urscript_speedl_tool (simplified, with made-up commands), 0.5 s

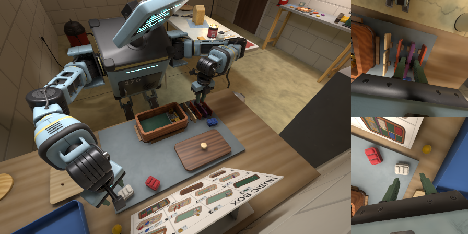R -184 562 149, -1 100 1, -50 1 -87, 54. L 155 595 636, 1 100 0, 89 0 45, 23. Base. Camera 681, 3 76 65, 100 -3 0

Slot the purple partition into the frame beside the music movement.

right: speedl(in_tool([0.000, 0.000, 0.000, 0.00, 0.00, 0.00]), a=5)
right: rq_move(131)
left: speedl(in_tool([0.001, 0.002, 0.051, 0.00, 0.00, 0.00]), a=5)
left: rq_move(203)
set_base([0.000, 0.000, 0.000])
